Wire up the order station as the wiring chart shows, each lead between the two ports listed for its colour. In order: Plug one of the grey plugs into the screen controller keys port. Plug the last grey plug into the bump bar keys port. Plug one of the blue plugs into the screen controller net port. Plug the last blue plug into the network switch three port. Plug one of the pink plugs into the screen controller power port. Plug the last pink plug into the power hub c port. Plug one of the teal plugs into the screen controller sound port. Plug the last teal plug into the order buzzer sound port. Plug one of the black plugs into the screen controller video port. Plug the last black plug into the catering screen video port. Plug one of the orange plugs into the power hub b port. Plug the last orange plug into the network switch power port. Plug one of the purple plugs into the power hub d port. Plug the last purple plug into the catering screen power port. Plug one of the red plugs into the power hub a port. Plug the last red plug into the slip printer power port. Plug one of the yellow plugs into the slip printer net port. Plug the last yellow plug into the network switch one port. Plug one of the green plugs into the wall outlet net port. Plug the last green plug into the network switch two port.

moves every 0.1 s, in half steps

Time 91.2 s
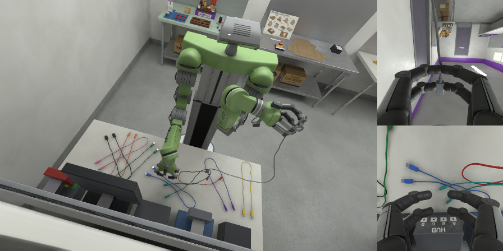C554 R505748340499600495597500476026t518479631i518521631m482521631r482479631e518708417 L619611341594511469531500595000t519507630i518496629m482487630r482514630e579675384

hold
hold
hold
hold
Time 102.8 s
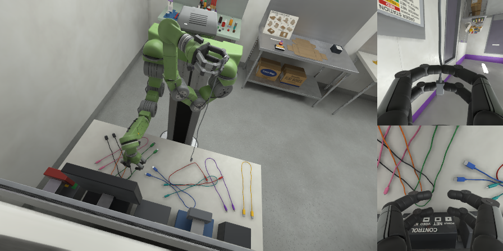C554 R458748351499600495597500476026t518479631i518521631m482521631r482479631e471707427 L544586374574507433567500574000t519507630i518496629m482487630r482514630e513656422

hold
hold
hold
hold
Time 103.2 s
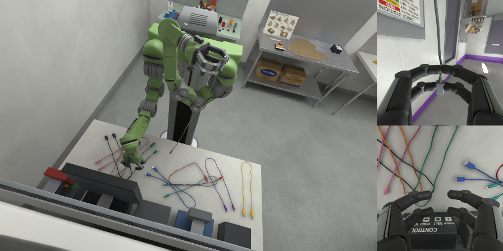C554 R458748351499600495597500476026t518479631i518521631m482521631r482479631e471707427 L544586374574507433567500574000t519507630i518496629m482487630r482514630e513656422

hold
hold
hold
hold
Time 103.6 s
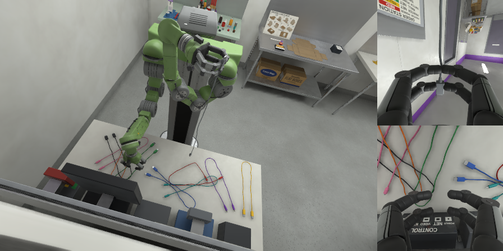C554 R458749351499600495597500476026t518479631i518521631m482521631r482479631e471707427 L544586374574507433567500574000t519507630i518496629m482487630r482514630e513656422

hold
hold
hold
hold
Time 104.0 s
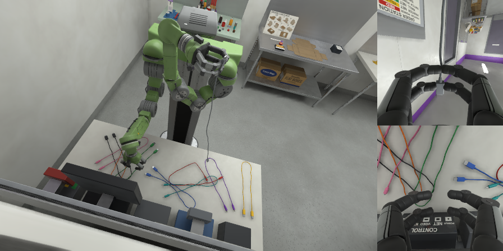C554 R458748351499600495597500476026t518479631i518521631m482521631r482479631e471707427 L544586374574507433567500574000t519507630i518496629m482487630r482514630e513656422

hold
hold
hold
hold
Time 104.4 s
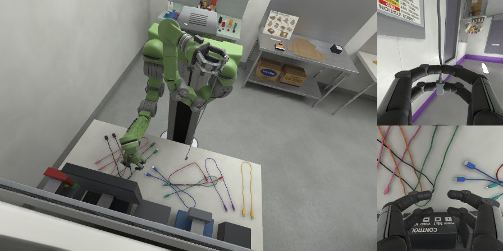C554 R458748351499600495597500476026t518479631i518521631m482521631r482479631e471707427 L544586374574507433567500574000t519507630i518496629m482487630r482514630e513656422

hold
hold
hold
hold
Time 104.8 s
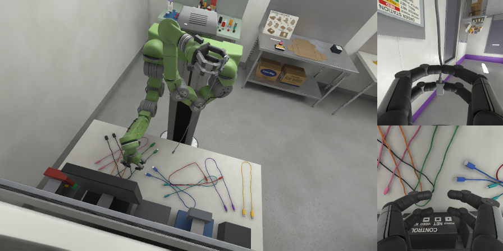C554 R458748351499600495597500476026t518479631i518521631m482521631r482479631e471707427 L544586374574507433567500574000t519507630i518496629m482487630r482514630e513656422

hold
hold
hold
hold
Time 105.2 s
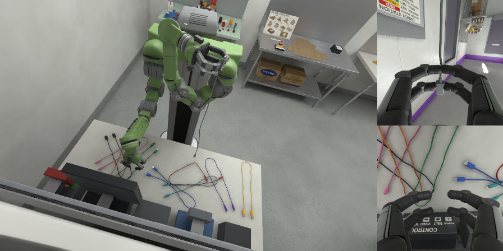C554 R458748351499600495597500476026t518479631i518521631m482521631r482479631e471707427 L544586374574507433567500574000t519507630i518496629m482487630r482514630e513656422

hold
hold
hold
hold
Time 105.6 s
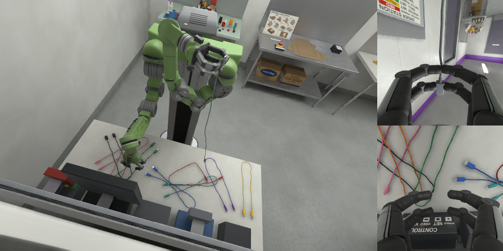C554 R458748351499600495597500476026t518479631i518521631m482521631r482479631e471707427 L544586374574507433567500574000t519507630i518496629m482487630r482514630e513656422

hold
hold
hold
hold
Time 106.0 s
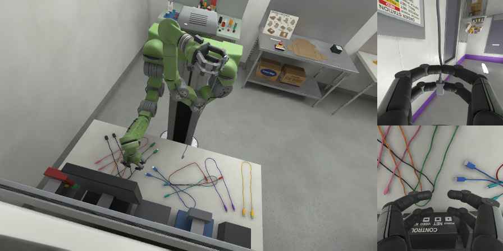C554 R458748351499600495597500476026t518479631i518521631m482521631r482479631e471707427 L544586374574507433567500574000t519507630i518496629m482487630r482514630e513656422

hold
hold
hold
hold
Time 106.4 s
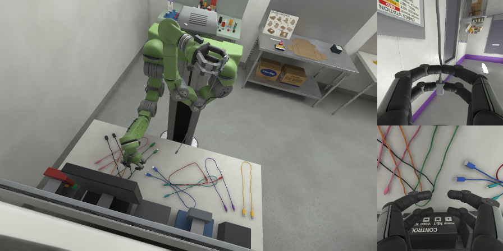C554 R458748351499600495597500476026t518479631i518521631m482521631r482479631e471707427 L544586374574507433567500574000t519507630i518496629m482487630r482514630e513656422

hold
hold
hold
hold
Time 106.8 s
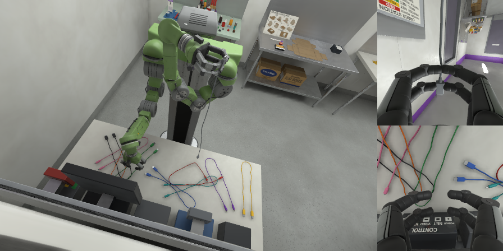C554 R458748351499600495597500476026t518479631i518521631m482521631r482479631e471707427 L544586374574507433567500574000t519507630i518496629m482487630r482514630e513656422

hold
hold
hold
hold
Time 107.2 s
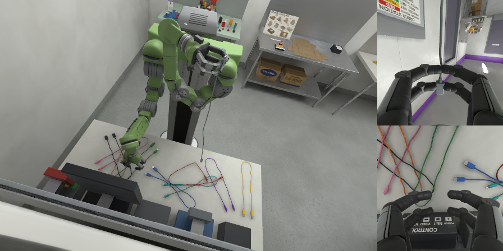C554 R458748351499600495597500476026t518479631i518521631m482521631r482479631e471707427 L544586374574507433567500574000t519507630i518496629m482487630r482514630e513656422

hold
hold
hold
hold
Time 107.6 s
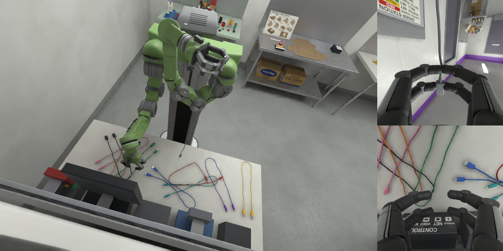C554 R458748351499600495597500476026t518479631i518521631m482521631r482479631e471707427 L544586374574507433567500574000t519507630i518496629m482487630r482514630e513656422

hold
hold
hold
hold
